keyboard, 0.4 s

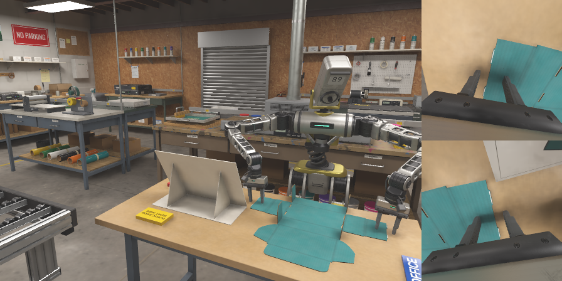R 226 622 1344, 9 99 -5, -87 10 48, 50. L 707 622 1075, -10 99 5, -87 -11 49, 50. Base. Camera 638, 0 23 97, 100 0 0

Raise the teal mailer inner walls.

R> d7 f1 s4 x24 L> a7 w3 l1 x24
